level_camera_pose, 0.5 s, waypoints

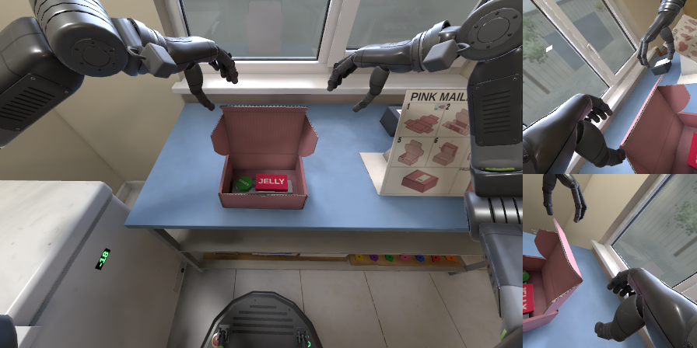R 197 220 414, -21 95 23, -65 -31 70, 63, tips 15 8 124, 21 86 125, 4 86 125, -13 86 122, -27 88 109. L -89 196 392, 25 91 33, -57 41 -71, 63, tips 15 -7 124, 21 -86 126, 4 -85 125, -12 -87 121, -28 -89 109. Base. Head 2 43. Camera 493, 0 78 63, 100 0 0
R549555354479595523435469570063t500500500i500500500m500500500r500500500l500500500 L478549348525591533443541429063t500500500i500500500m500500500r500500500l500500500 B500500500 E500500

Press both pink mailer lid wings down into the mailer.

Rr500501500l500500501 L469555356523595522431532435064
